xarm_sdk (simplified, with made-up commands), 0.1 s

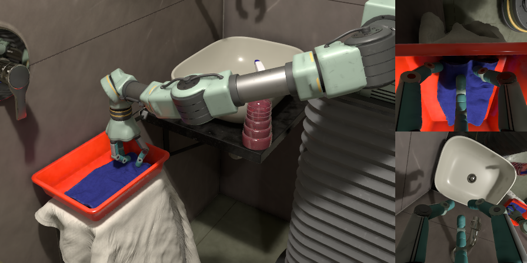R 591 -198 1166, 0 0 -100, 0 100 0, 30, tips 0 -23 147, 20 12 147, -20 12 147. L 619 365 713, -3 4 -100, -85 -52 1, 44, tips 0 34 147, 41 -24 147, 7 4 132. Camera -185 1056 1482, 52 -66 -54, -79 -61 -1
right.set_servo_cartesian([591.1, -198.3, 1166.3, -180.0, -0.1, 179.9])
right.set_gripper_position(181)
right.move_thumb(0.0, -23.1, 146.7)
right.move_index(20.0, 11.5, 146.5)
right.move_middle(-20.0, 11.5, 146.5)
left.set_servo_cartesian([619.0, 365.3, 713.1, 179.7, 2.8, -58.8])
left.set_gripper_position(261)
left.move_thumb(0.0, 34.1, 146.8)
left.move_index(40.9, -23.5, 146.9)
left.move_middle(7.1, 3.8, 132.4)

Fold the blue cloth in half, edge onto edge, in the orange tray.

right.set_servo_cartesian([591.2, -198.4, 1166.4, -180.0, 0.0, 179.9])
right.set_gripper_position(182)
right.move_thumb(0.0, -22.9, 147.0)
right.move_index(20.0, 12.0, 147.2)
right.move_middle(-20.0, 12.0, 147.2)
left.set_servo_cartesian([620.7, 364.8, 712.2, 179.8, 2.8, -58.7])
left.set_gripper_position(260)
left.move_thumb(0.0, 33.4, 146.6)
left.move_index(40.5, -23.4, 146.9)
left.move_middle(7.3, 3.8, 132.3)
